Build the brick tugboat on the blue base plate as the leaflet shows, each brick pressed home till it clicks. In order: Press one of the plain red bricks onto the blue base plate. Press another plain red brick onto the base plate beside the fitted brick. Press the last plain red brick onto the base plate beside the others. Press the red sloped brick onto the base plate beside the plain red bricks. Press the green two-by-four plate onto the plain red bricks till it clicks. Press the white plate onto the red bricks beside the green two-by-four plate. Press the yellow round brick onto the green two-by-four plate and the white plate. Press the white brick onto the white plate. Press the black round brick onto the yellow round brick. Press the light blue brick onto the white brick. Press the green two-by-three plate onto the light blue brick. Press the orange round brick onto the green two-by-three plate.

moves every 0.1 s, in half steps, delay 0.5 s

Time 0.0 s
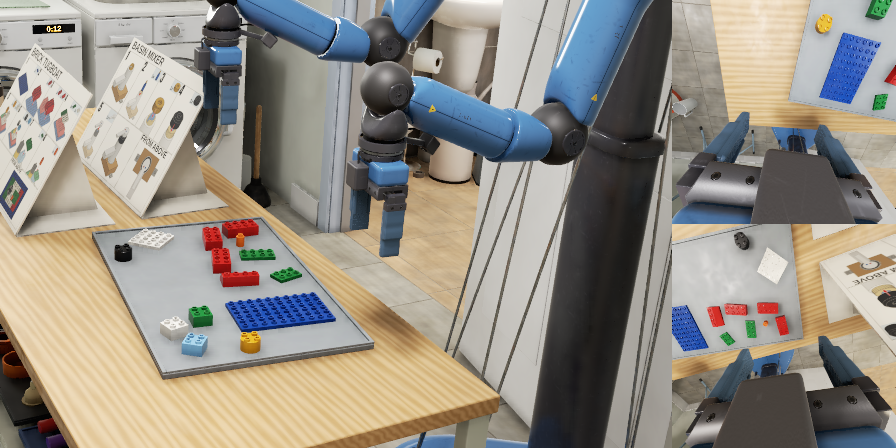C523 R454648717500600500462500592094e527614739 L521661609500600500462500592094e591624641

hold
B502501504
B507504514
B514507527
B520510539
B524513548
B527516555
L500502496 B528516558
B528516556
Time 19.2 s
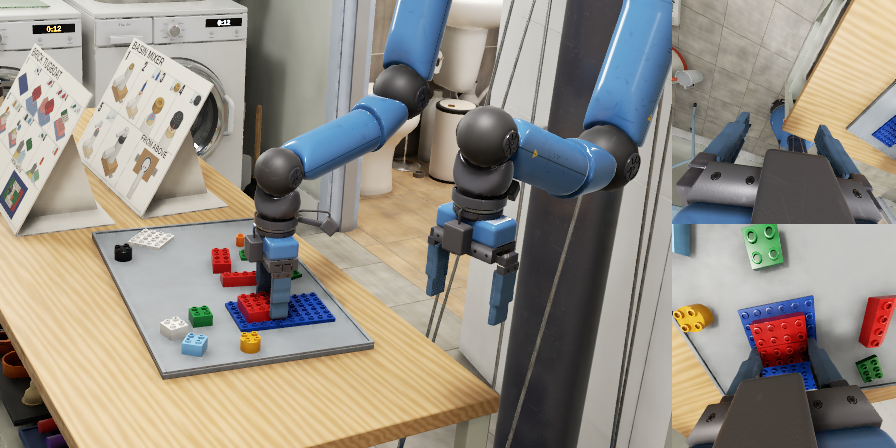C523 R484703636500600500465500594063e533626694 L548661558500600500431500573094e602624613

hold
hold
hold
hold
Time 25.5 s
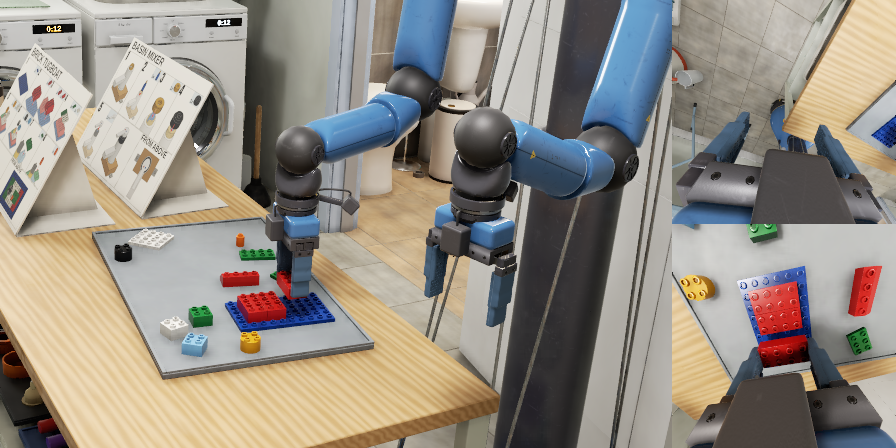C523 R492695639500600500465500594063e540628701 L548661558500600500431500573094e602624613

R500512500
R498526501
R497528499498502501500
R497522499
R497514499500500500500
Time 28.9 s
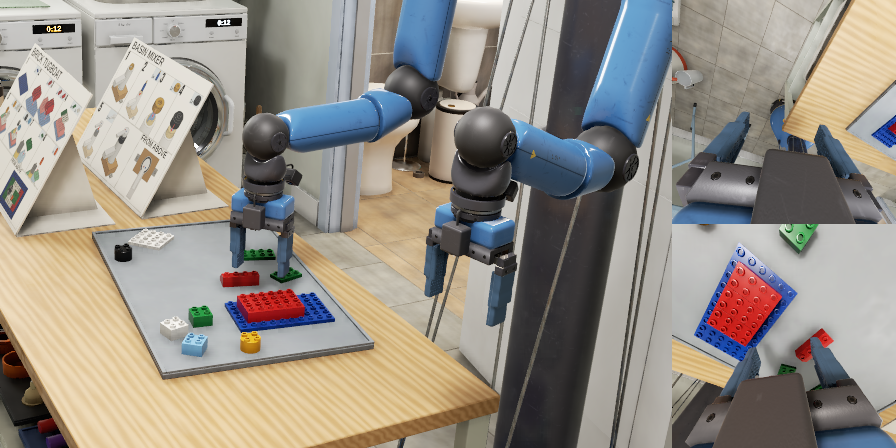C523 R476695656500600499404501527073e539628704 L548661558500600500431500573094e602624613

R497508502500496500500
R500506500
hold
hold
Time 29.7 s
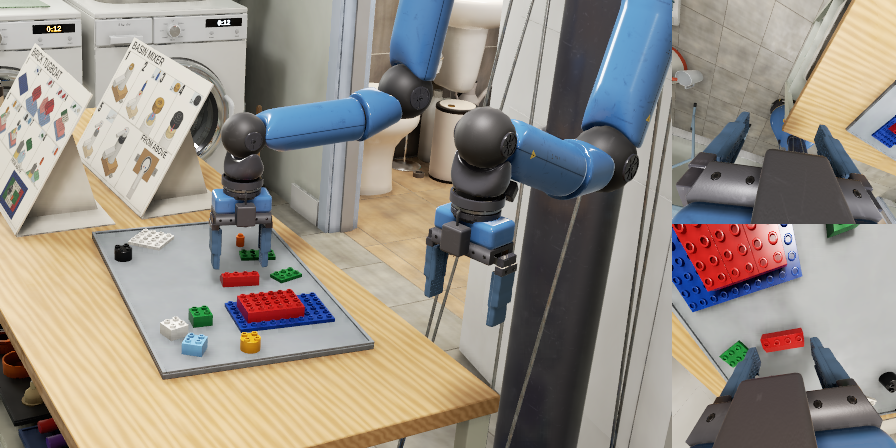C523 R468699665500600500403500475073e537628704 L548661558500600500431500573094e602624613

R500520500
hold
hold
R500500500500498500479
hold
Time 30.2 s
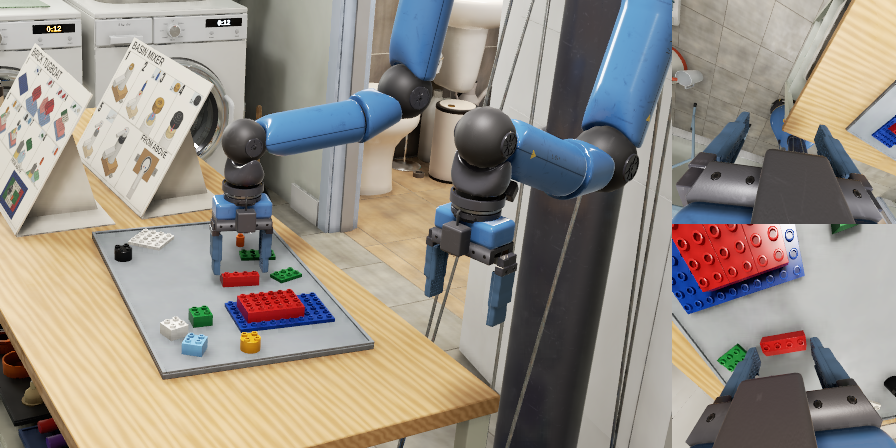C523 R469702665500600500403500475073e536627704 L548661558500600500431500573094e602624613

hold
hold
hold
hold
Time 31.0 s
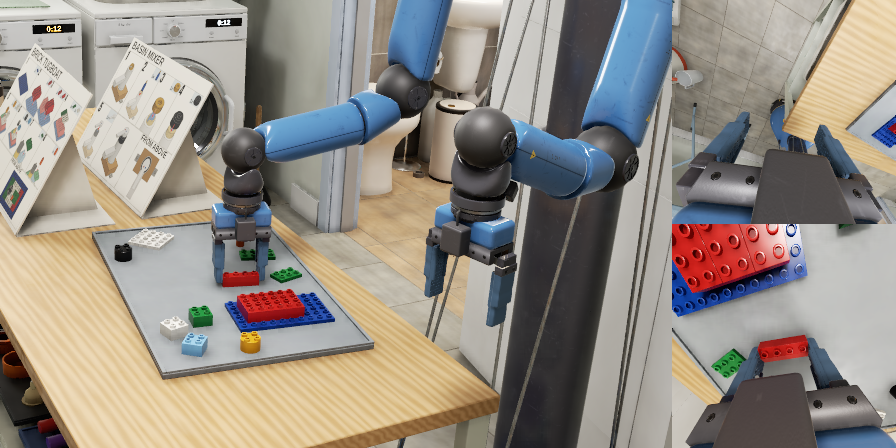C523 R468705665500600500403500474063e536627704 L548661558500600500431500573094e602624613

R509454495500512500500
R519474489500524500500
R532482476500544500500
R544484465500562500500
R555488456500576500500
R564492451499586498500
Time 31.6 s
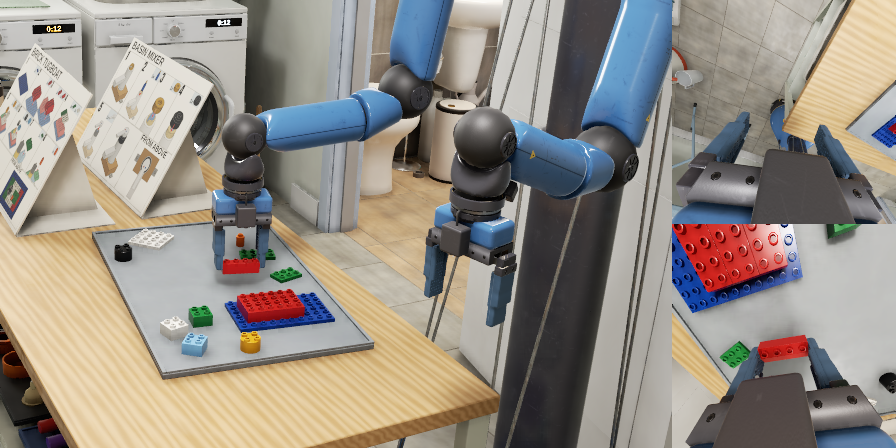C523 R469698664500600500403500476063e537628704 L548661558500600500431500573094e602624613

R566496450499590498500
R564498451499590498500
R559502454499586498500
R553504460498576501500
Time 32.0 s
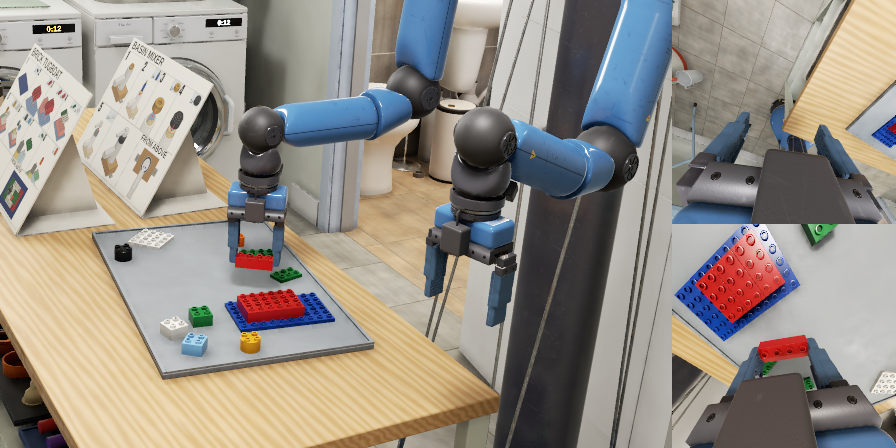C523 R478694657499600500403499522063e541628706 L548661558500600500431500573094e602624613

R540506469498556501500
R526506480499536498500
R513508490499518498500
R503510498
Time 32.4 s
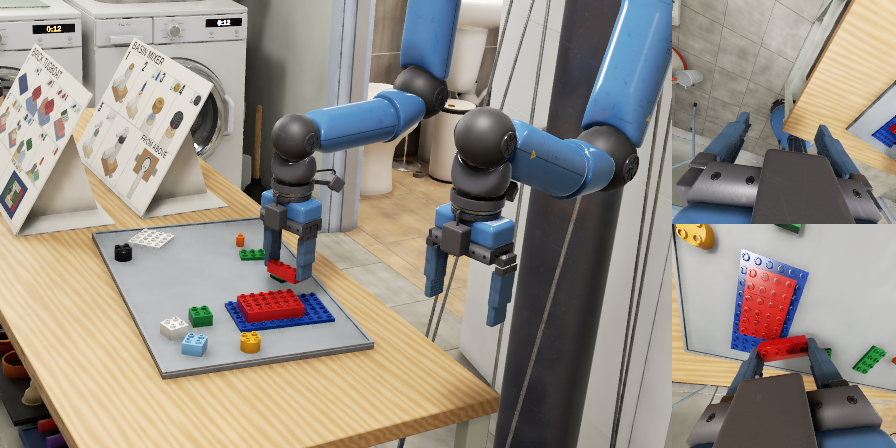C523 R491693647500600501432499573063e544628707 L548661558500600500431500573094e602624613

R500508500500502500500
R500506500
hold
hold
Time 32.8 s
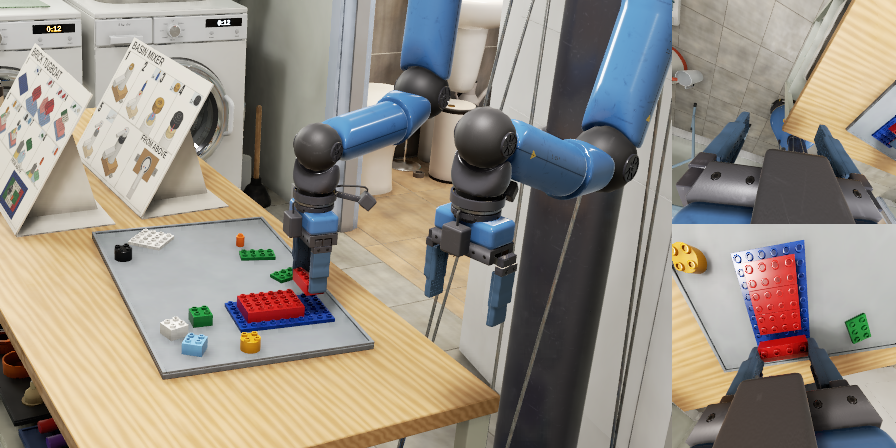C523 R499694642500600500463500593063e544628707 L548661558500600500431500573094e602624613

R500500500
hold
hold
R500512500
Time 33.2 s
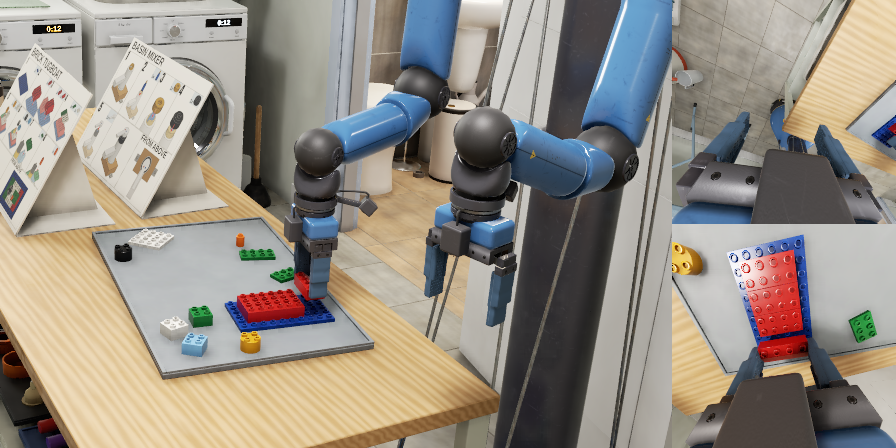C523 R499696641500600500465500594063e544628707 L548661558500600500431500573094e602624613

R500524500
R497526499
R495522499
R497516499
R500510500
R501512502
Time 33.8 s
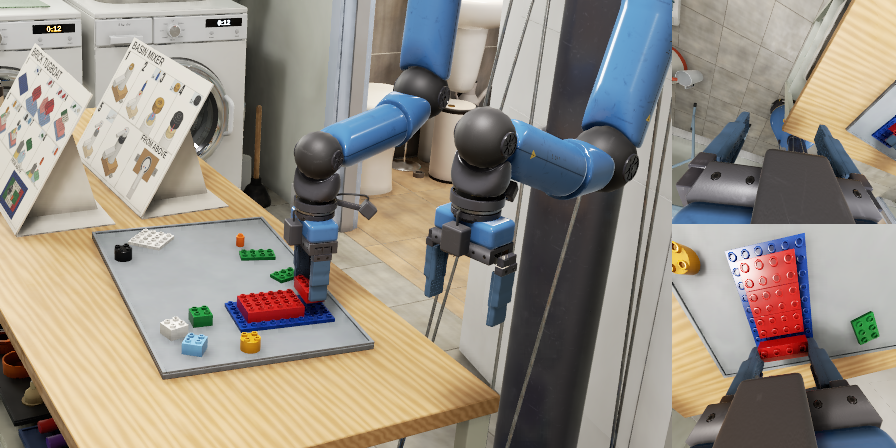C523 R499698641500600500465500594063e544628706 L548661558500600500431500573094e602624613

R501514502502500499500
R501520502
R501524502
R501524502501500497500
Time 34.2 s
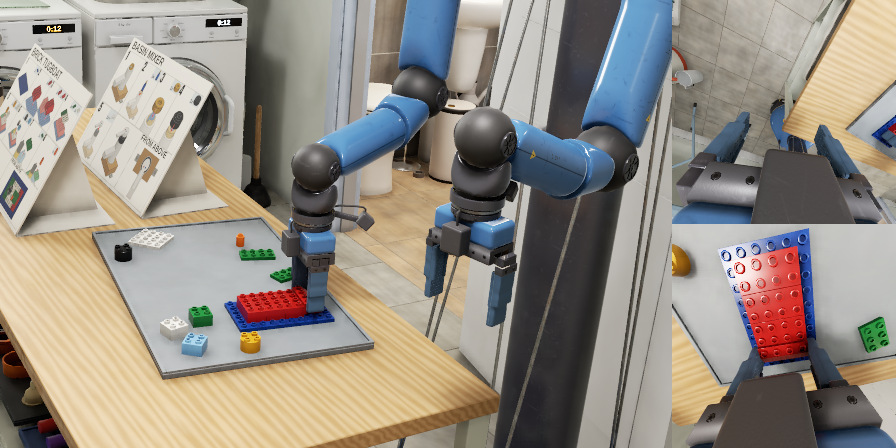C523 R498703641500600500465500594063e543628705 L548661558500600500431500573094e602624613

hold
hold
R501510502
R501502502500500500510
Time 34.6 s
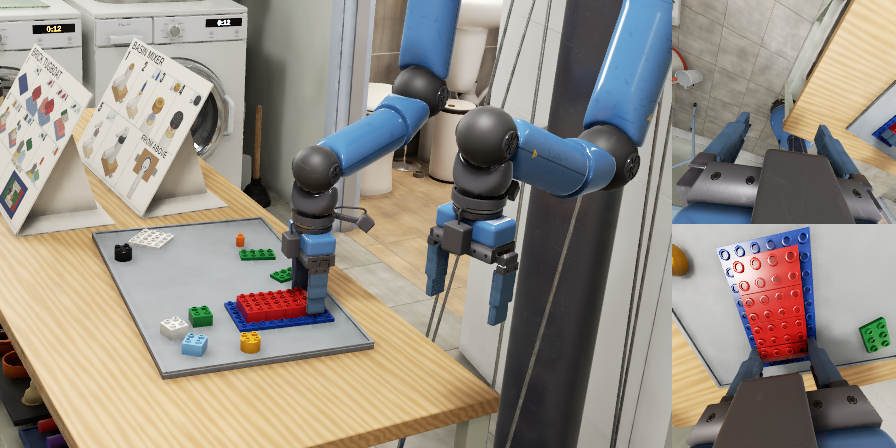C523 R498703641500600500465499594063e543628705 L548661558500600500431500573094e602624613

R500500500
hold
hold
hold
hold
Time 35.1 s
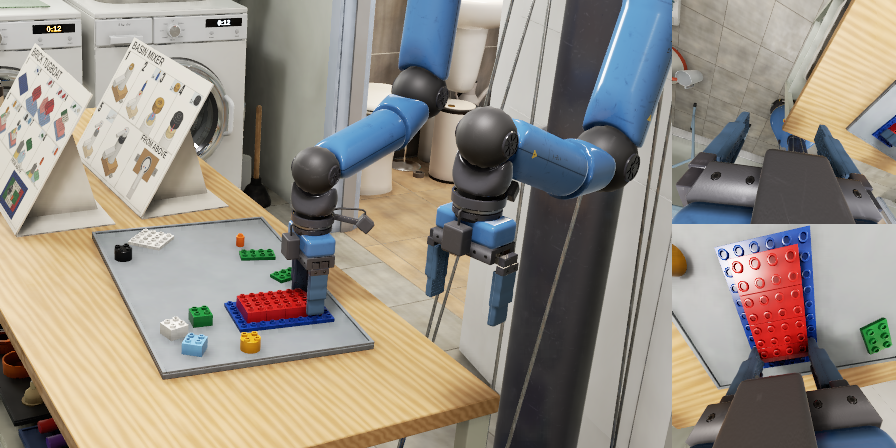C523 R498704641500600500465500594063e543628705 L548661558500600500431500573094e602624613

R500496500
R500478500
R499460503500502500500
R495466512500510500500
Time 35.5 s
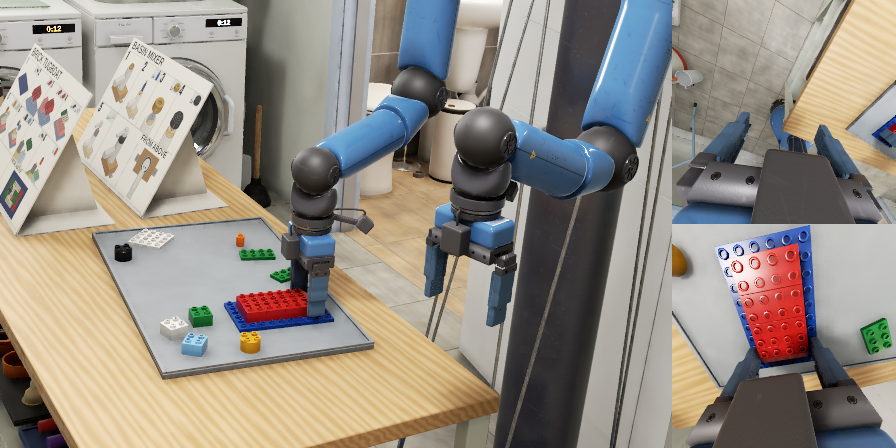C523 R498704641500600500465500594073e543628705 L548661558500600500431500573094e602624613

R491482524500522500500
R481490543500540500500
R472492563500558500500
R465494579500574500500
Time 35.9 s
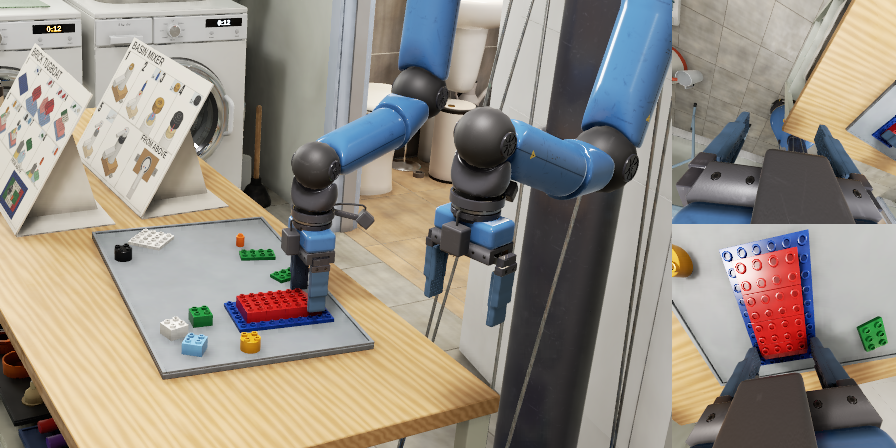C523 R498700641500600500465500594073e543628705 L548661558500600500431500573094e602624613

R462496590500586500500
R460496593500590500500
R456498595500592500500
R456502595503590501500
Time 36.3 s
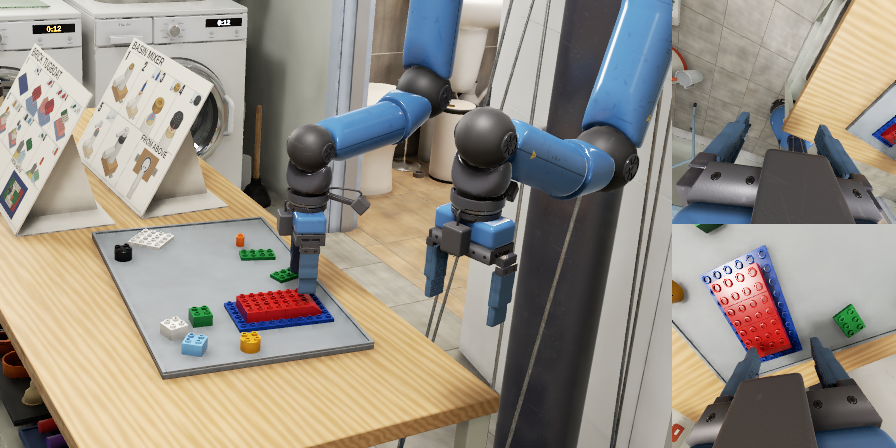C523 R494696650500600500494500600073e547628710 L548661558500600500431500573094e602624613

R459506592503588501500
R463506582503578501500
R467506570503566501500
R477508551501548502500
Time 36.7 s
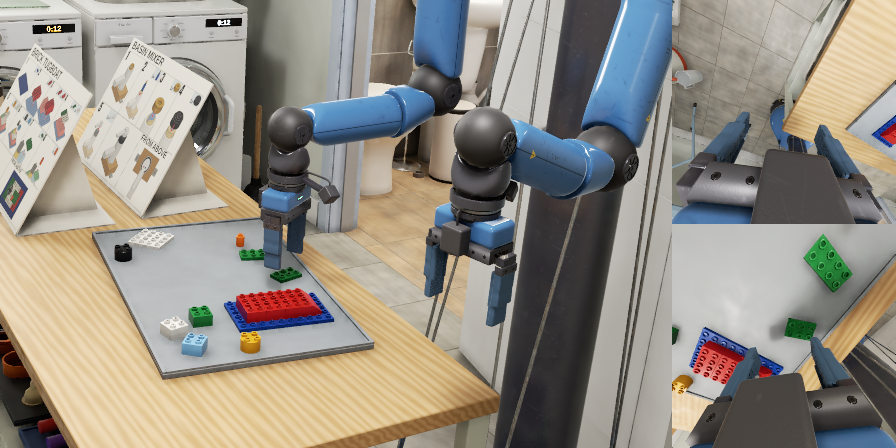C523 R485695671501600499558501581073e552628713 L548661558500600500431500573094e602624613

R486510531501530502500
R495510515501514502500
R498508504
hold
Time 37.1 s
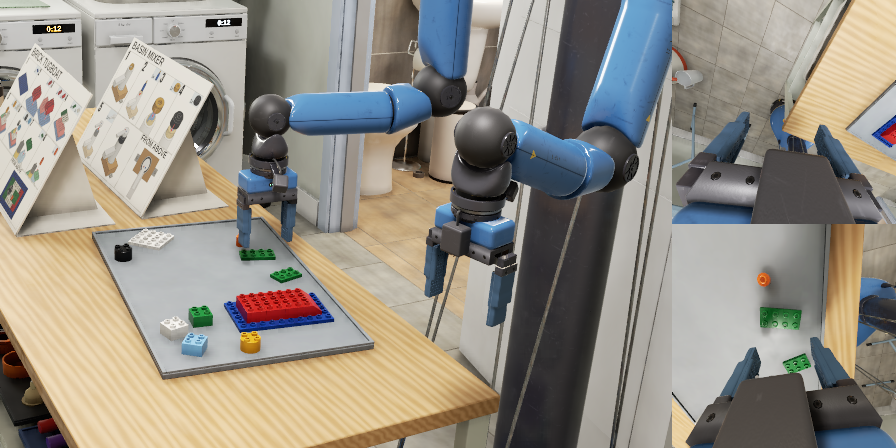C523 R478696687501600500592500539073e553628712 L548661558500600500431500573094e602624613

R499502498
R500502500
hold
hold
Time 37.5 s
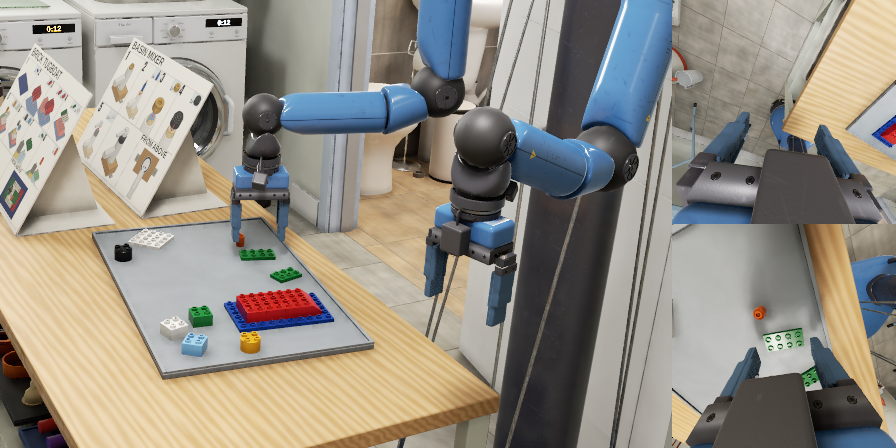C523 R475698693500600500598500520073e552628711 L548661558500600500431500573094e602624613

hold
R500522500
R500542500
R500536500
R500522500500500500500
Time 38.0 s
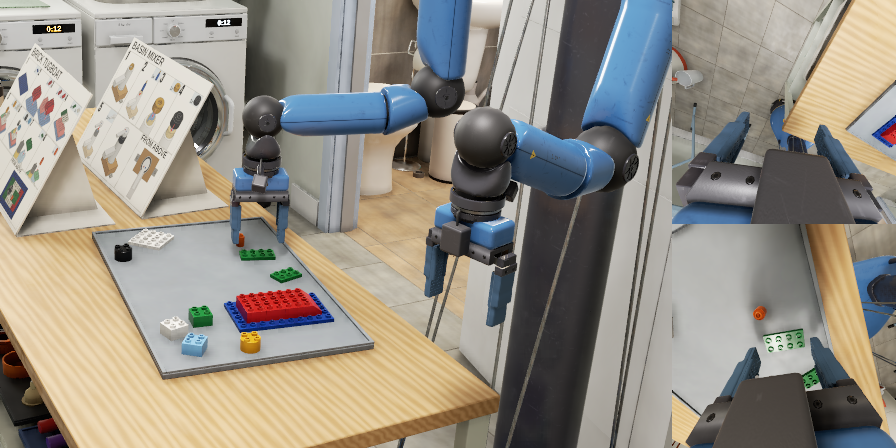C523 R475699693499600500598501520073e552628711 L548661558500600500431500573094e602624613

R500510500
hold
hold
R500498500500500500479
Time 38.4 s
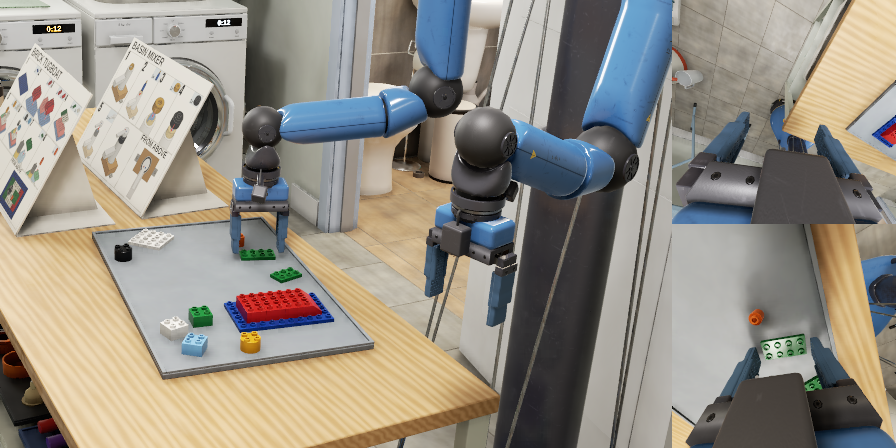C523 R475705693500600500598500520073e551628711 L548661558500600500431500573094e602624613

hold
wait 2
R500500500
hold
hold
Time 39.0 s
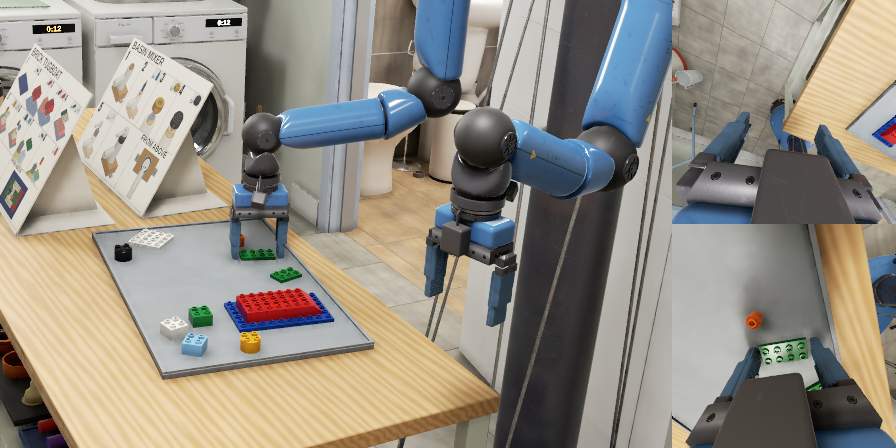C523 R475707693500600500598500520073e550628711 L548661558500600500431500573094e602624613

hold
R500470500
R499444498500498500500
R502454487500490500500
R503476473499478498500
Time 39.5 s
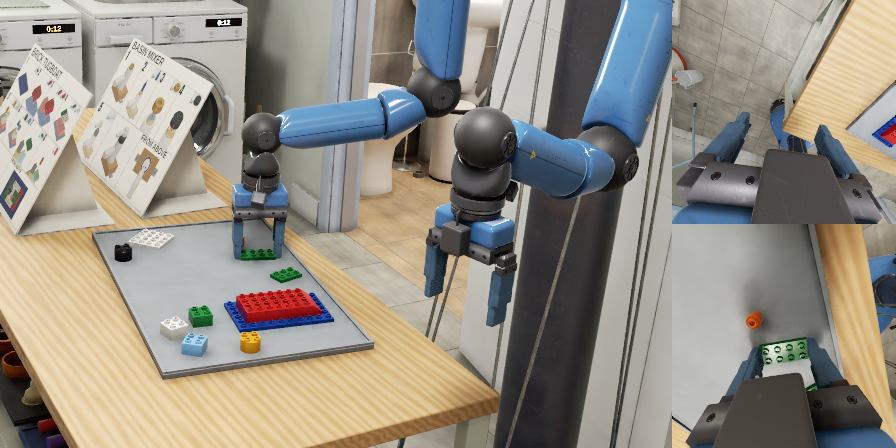C523 R475707693500600500598500520063e550628711 L548661558500600500431500573094e602624613

R501486451499460498500
R500488428500442500500
R500490409500426500500
R500492398500416500500
